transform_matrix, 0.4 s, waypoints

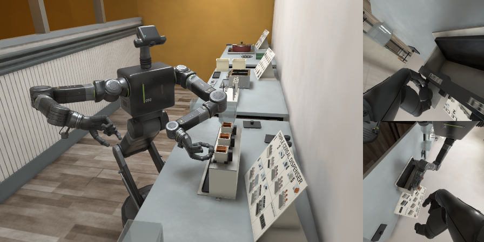R 436 -400 342, 82 28 -50, -32 95 2, 29, tips 15 17 124, 15 78 126, 6 44 74, -10 40 65, -22 39 59. L 542 5 192, 75 66 3, -60 67 43, 28, tips 15 -23 124, 24 -66 125, 6 -66 124, -10 -43 56, -22 -42 51. Base. Camera 1384 -723 831, -76 52 -40, 58 81 -4
right matrix: -0.482 -0.318 0.816 0.436 -0.148 0.948 0.282 -0.400 -0.863 0.015 -0.504 0.342; gripper: 0.029; thumb: 0.015 0.017 0.124; index: 0.015 0.078 0.126; middle: 0.006 0.044 0.074; ring: -0.010 0.040 0.065; little: -0.022 0.039 0.059
left matrix: -0.260 -0.602 0.755 0.542 0.341 0.674 0.655 0.005 -0.903 0.428 0.030 0.192; gripper: 0.028; thumb: 0.015 -0.023 0.124; index: 0.024 -0.066 0.125; middle: 0.006 -0.066 0.124; ring: -0.010 -0.043 0.056; little: -0.022 -0.042 0.051
base: 0.000 0.000 0.000

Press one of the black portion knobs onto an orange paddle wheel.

right matrix: -0.484 -0.318 0.815 0.439 -0.148 0.948 0.282 -0.399 -0.862 0.015 -0.506 0.342; thumb: 0.015 0.016 0.124; middle: 0.006 0.043 0.074; ring: -0.010 0.040 0.066; little: -0.021 0.039 0.059
left matrix: -0.262 -0.610 0.748 0.537 0.341 0.666 0.663 0.001 -0.903 0.429 0.034 0.191; gripper: 0.013; thumb: 0.017 -0.051 0.115; index: 0.022 -0.051 0.121; middle: 0.005 -0.054 0.120; little: -0.021 -0.041 0.052
base: 0.000 0.000 0.001
